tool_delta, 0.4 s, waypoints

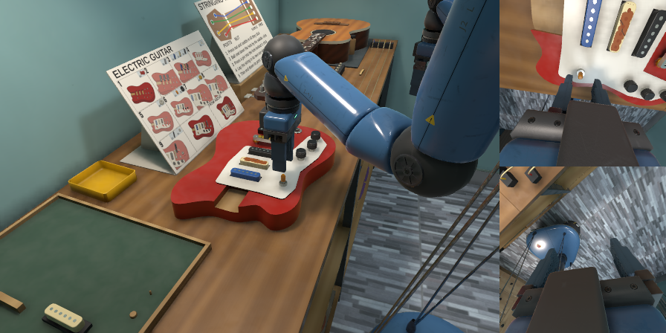R 474 386 960, 0 100 0, 74 0 67, 94. L 53 416 649, 0 100 0, 40 0 92, 36. Base. Camera 529, -2 55 83, 100 4 0

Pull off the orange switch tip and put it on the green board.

R500500524500500500500 L498497529 B500500500
